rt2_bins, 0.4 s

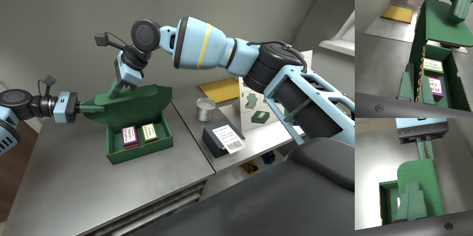R 559 25 1139, 12 65 -75, 99 -2 14, 0. L 605 87 1063, -2 -94 -34, -100 3 -2, 3. Base. Head -22 45. Camera 145 -30 1394, 65 -27 -71, -38 -93 0

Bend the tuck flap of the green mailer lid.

0 133 113 106 128 128 128 254 128 128 128 128 128 128 255 128 128 128 128 128
